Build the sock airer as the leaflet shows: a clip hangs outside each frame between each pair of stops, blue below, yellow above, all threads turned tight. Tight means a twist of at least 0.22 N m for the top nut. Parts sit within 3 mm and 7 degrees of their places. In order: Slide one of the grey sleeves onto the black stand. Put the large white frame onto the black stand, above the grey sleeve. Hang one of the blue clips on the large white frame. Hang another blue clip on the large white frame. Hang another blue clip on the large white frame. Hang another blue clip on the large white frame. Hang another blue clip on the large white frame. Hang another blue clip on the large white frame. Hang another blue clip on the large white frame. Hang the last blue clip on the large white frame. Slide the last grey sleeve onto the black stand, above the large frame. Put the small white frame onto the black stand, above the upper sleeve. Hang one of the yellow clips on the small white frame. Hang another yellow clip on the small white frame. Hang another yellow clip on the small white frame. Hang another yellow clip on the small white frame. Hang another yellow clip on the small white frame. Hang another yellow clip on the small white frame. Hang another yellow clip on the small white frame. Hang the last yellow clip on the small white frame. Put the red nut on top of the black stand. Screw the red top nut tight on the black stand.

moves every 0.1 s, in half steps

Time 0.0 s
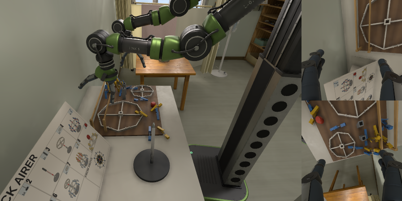C535 R474609501500600500401500512126t500425646i512574647m488574647e539523500 L444603407452588506587548490126t500575645i512426647m488426647e541540396

R506496499t500501500i500499500m500499500 L503498501t500499500i500501500m500501500
R506498508499506503500t500509500i500491500m500491500 L500494504502506504500t500491500i500509500m500509500
R504502524498516505500t500512500i500488500m500488500 L496488511503514507500t500488500i500512500m500512500
R503508551496534511500t500511499i500489499m500489499 L491476519507530515500t500489500i500511500m500511500
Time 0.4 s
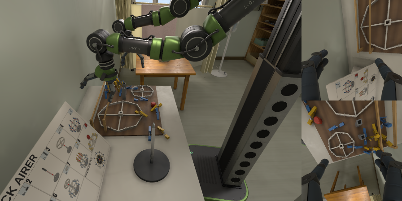C535 R474609503498600499401498517111t500435646i512563647m488563647e540524501 L443602408451586509585550486112t500565646i512436647m488436647e542541396

R501512581494552516500t500510499i500490499m500490499 L485464531510544522500t500489500i500511500m500511500
R505512599493566519500t500511500i500489500m500489500 L483454536512556527500t500489500i500511500m500511500
R509510608491572519500t500512500i500488500m500488500 L485446540510562533500t500489500i500511500m500511500
R518506608491574519500t500512500i500488500m500488500 L492444536507564534500t500489500i500511500m500511500
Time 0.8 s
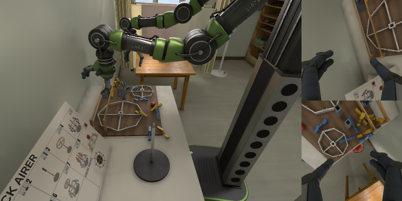C535 R474611520487599498416490553084t500449645i512550647m488550647e548533511 L439594415444576532568564464086t500552646i512449647m488449647e545543395

R524502608488574518500t500512500i500488500m500488500 L498444534505566535500t500489500i500511500m500511500
R533496603486574517500t500512500i500488500m500488500 L504442529500566535500t500489500i500511500m500511500
R541490600485574515500t500512500i500488500m500488500 L511442524499564536500t500489500i500511500m500511500
R549484594482574514500t500512500i500488500m500488500 L516444521494564536500t500489500i500512500m500512500
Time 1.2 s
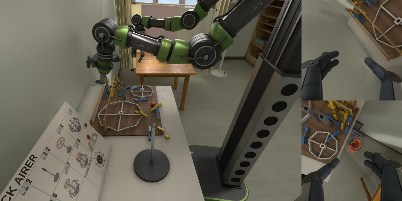C535 R479611538477597498449489585055t500463646i512536647m488536647e561543520 L440584421446565554534575444059t500539646i512462647m488462647e549547393

R556480591480574513500t500504500i500497500m500497500 L521446517490562537500t500489500i500511500m500511500
R565472585477572512500t500515497i500488498m500488498 L524446514487562539500t500490498i500507499m500507499
R571466580475572513500t500503500i500498500m500498500 L528448509484562538500t500496500i500503500m500503500
R578458572473570514500t500514497i500489498m500489498 L530450504480560539500t500490497i500508498m500508498
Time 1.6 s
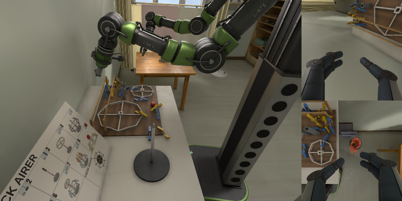C535 R490606553468595497491500600037t500473645i512528646m488528646e576551524 L444574424456559568493573432041t500529645i512471647m488471647e553550392

R585452563469570514500t500497501i500501501m500501501 L532454499478558538500t500482494i500515496m500515496
R592444553467568515500i500501501m500501501 L534456493474556540500t500502500i500500501m500500501
R597436544465566516500 L534458489472556539500i500495502m500495502
R602426533462564517500 L535460484468554541500
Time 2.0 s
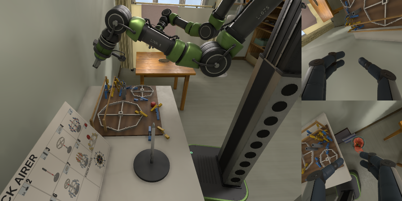C535 R505596562458590493530521593039t500471645i512527647m488527647e593558522 L450567423466561572454556431036t500527644i512474647m488474647e558553391

R606416520458562519500 L535462480465552540500i500497500m500497500
R608406506456558520500 L533464476463548541500t500501501
R609398495455554522500 L532464473461546540500
R607392480455548522500 L530464469459544540500
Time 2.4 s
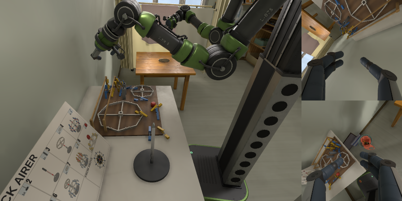C535 R524579564444582488555548568039t500471645i512528647m488528647e607563513 L455561419471569566424525440040t500529646i512472646m488472646e563555390

R604388469456542524500 L527462464454542540500
R597386457458536523500 L526462460454540540500
R589386449460532524500 L523462459453536541500
R574400449466524522500 L520466462458530534500
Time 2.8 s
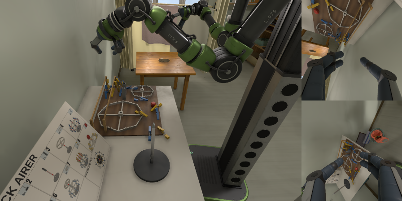C535 R540559557430569483559570540039t500471645i512528647m488528647e617565500 L459555412467578553410490457040t500529646i512472646m488472646e567557389

R555422458473516519500 L515472469467522528500
R535450471483508512500 L509480481479514516500
L505490491489506509500
hold
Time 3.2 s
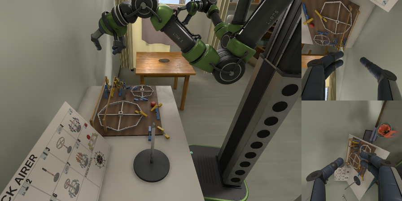C535 R545551552424562481556577530039t500471645i512528647m488528647e619565492 L461552408462581545409476467040t500529646i512472646m488472646e570558389

R503498501
R503498501500500500500
hold
hold
hold
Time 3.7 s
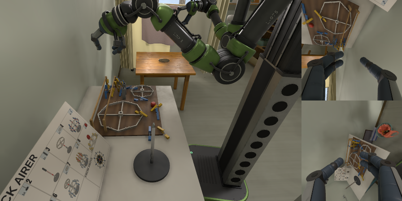C535 R545551552424562481556577530039t500471645i512528647m488528647e619565492 L461552409462581545409476467040t500529646i512472646m488472646e570558389

R505498498 L505498498
hold
hold
hold
hold
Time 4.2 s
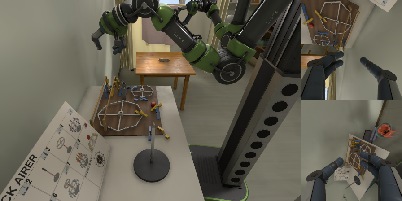C535 R546551552424562481556577530039t500471645i512528647m488528647e619565492 L461551409462581545409476467040t500529646i512472646m488472646e570558389

B500500503
B500499511
B501497523
B501496534
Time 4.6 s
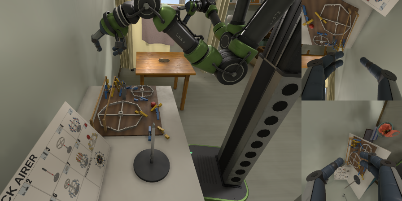C535 R543551550425562479555577531039t500471645i512528647m488528647e617565492 L462551405461581544410476465040t500529646i512472646m488472646e572558387

B501495544
B501494554
B502493563
B502493570
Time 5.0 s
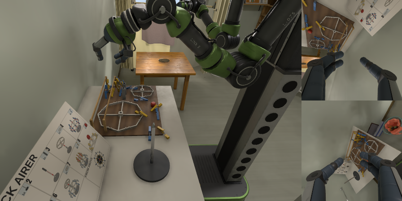C535 R526551537429562467549577540039t500471645i512528647m488528647e609565492 L469551381455581537417476450040t500529646i512472646m488472646e580558381

B502492575
B502491579
B503491581
B503491582
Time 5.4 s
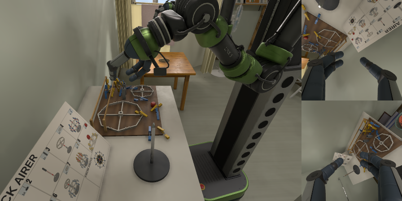C535 R507551515438562452539577550039t500471645i512528647m488528647e598565489 L486551350447581526430476433040t500529646i512472646m488472646e594558375

B503492581
B502492578
B502492573
B502493566
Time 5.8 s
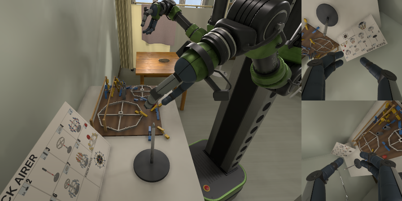C535 R492551488451562439527577558039t500471645i512528647m488528647e587565484 L510552323443581514447476419040t500529646i512472646m488472646e609558372

B502494558
B501495550
B501495540
B501497529
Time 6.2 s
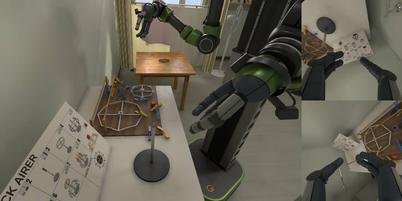C535 R486551469461562433518577561039t500471645i512528647m488528647e580565479 L529552308441581505460476412040t500529646i512472646m488472646e620558372

B500498517
hold
hold
hold
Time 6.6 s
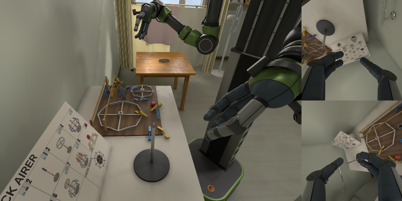C535 R486551466463562431516577561039t500471645i512528647m488528647e579565478 L533551306441581503462476411040t500529646i512472646m488472646e622558372

hold
hold
L503500501
R503506501e500508500 L503506501e500508500
R503518501e500520500 L503518501e500518500
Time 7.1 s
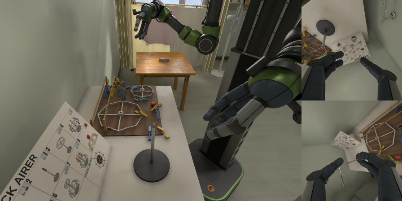C535 R486551466463562431516577561039t500471645i512528647m488528647e579565478 L533552306441581503462476411040t500529646i512472646m488472646e622559372

R503532501e500534500 L503532501e499534498
R503544501e500544500 L503544501e500544500
R503556501e502550499 L503556501e501550502
R503560501e504552498 L503560501e503554503
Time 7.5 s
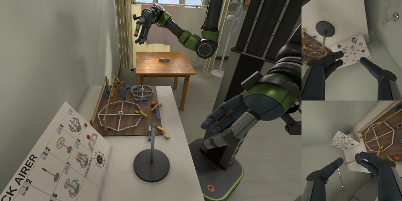C535 R486558466463562431516577561039t500471645i512528647m488528647e580571478 L533559306441581503462476411040t500529646i512472646m488472646e622565373

R501560502e502552499 L503560501e502554504
R501554502e500552500 L503554501e501552502
R503550501e498552501 L503548501e499550498
R503548501e498552501 L501548502e497550499
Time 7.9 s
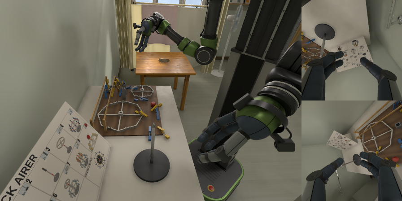C535 R486567466463562431516577561039t500471645i512528647m488528647e580580478 L533568306441581503462476411040t500529646i512472646m488472646e622575373

R503550501e500552500 L501548502e499552498
R503552501e500552500 L501552502e500552500
R503552501e500552500 L503552501e500552500
R503552501e500552500 L503552501e500552500
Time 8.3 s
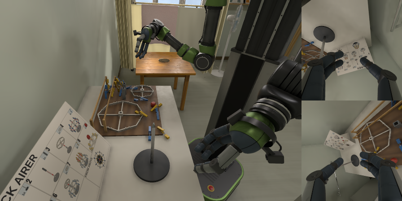C535 R486578466463562431516577561039t500471645i512528647m488528647e580590478 L532578306441581503462476411040t500529646i512472646m488472646e622584373

R501550502e498552501 L503550501e500552500
R501548502e498552501 L503548501e499550498
R501548502e498552501 L503548501e499550498
R503548501e500552500 L503548501e499550498
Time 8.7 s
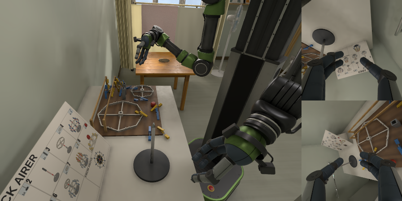C535 R486586466463562431516577561039t500471645i512528647m488528647e580599478 L533587306441581503462476411040t500529646i512472646m488472646e622593373

R503548501e500552500 L503548501e499550498
R503548501e500552500 L503548501e499550498
R503544501e496552502 L501542502e497550497
R503534501e495548502 L501534502e495546494
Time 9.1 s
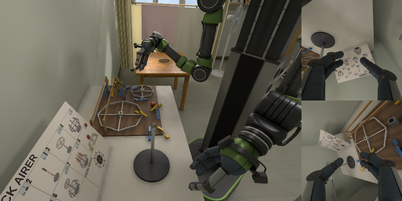C535 R486595466463562431516577561039t500471645i512528647m488528647e580607478 L533596306441581503462476411040t500529646i512472646m488472646e622602373

R503520501e495534502 L501520502e496530495
hold
hold
hold
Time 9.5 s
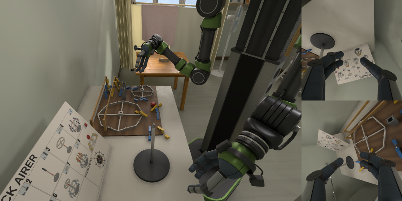C535 R486597466463562431516577561039t500471645i512528647m488528647e579612478 L532598306441581503462476411040t500529646i512472646m488472646e622605372

R500512509504504509500
R496526515506506519500
R493546527514512535500
R488560536521518547500
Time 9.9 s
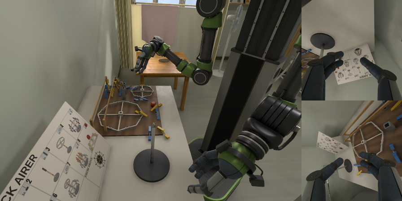C535 R485600467457561434512577563039t500471645i512528647m488528647e582611476 L533598306441581503462476411040t500529646i512472646m488472646e622605372

R487572543527522556500
R486578546531524559500
R484580547535524559500
R482580548539524557500
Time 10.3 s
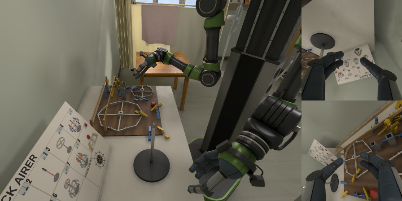C535 R481614476427550453496565576039t500471645i512528647m488528647e592609469 L533598306441581503462476411040t500529646i512472646m488472646e622605372

R480580548544522555500
R480582548545522552500
R480580548549522550500
R482580548552520547500
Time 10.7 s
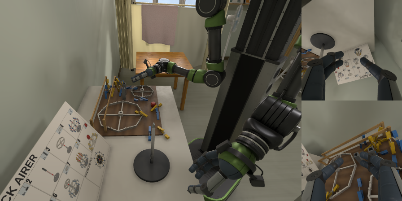C535 R477628485409533475489541591039t500471645i512528647m488528647e596608466 L533599306441581503462476411040t500529646i512472646m488472646e622605372

R482578548553518544500
R481574546551516541500
R484562538543512533500
R489546529535508524500
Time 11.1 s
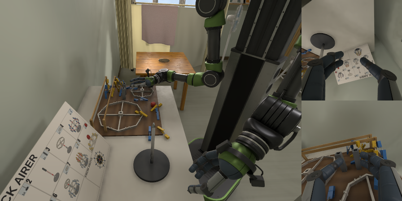C535 R474639492402516490492513599039t500471645i512528647m488528647e593609467 L533599306441581503462476411040t500529646i512472646m488472646e622605372

R495526518521506513500
hold
hold
R502498499500500500500
